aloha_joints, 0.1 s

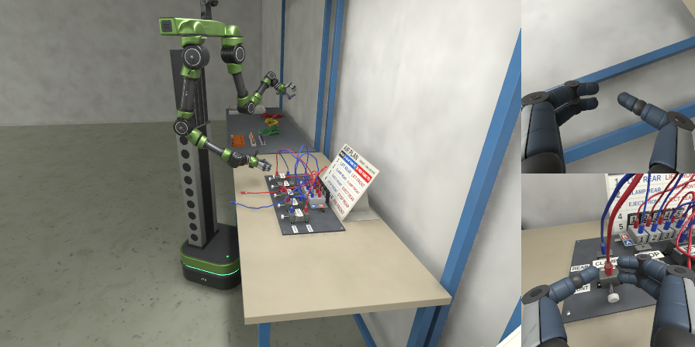R joints -15 -21 83 99 -44 -16, 435 -38 114, 90 31 -30, 33 -94 2, 23, tips 0 -21 130, 12 20 131, -12 19 131. L joints 74 13 115 40 -101 -80, 407 609 462, 97 -18 -16, -7 41 -91, 23, tips 0 21 130, 12 -20 130, -12 -20 131. Torso joints 840. Base. Camera 956 -1629 804, -32 86 -40, 94 35 0
[1.291, 0.225, 2.000, 0.702, -1.755, -1.390, 0.19, 0.000, 0.021, 0.130, 0.012, -0.020, 0.130, -0.012, -0.020, 0.131, -0.259, -0.372, 1.445, 1.729, -0.773, -0.281, 0.18, 0.000, -0.021, 0.130, 0.012, 0.020, 0.131, -0.012, 0.019, 0.131, 0.840, 0.000, 0.000, 0.000]

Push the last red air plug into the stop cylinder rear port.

[1.291, 0.225, 2.000, 0.701, -1.755, -1.390, 0.19, 0.000, 0.022, 0.129, 0.012, -0.020, 0.130, -0.012, -0.020, 0.131, -0.192, -0.464, 1.662, 1.454, -0.857, 0.101, 0.19, 0.000, -0.021, 0.130, 0.012, 0.021, 0.131, -0.012, 0.020, 0.131, 0.840, 0.000, 0.000, 0.000]
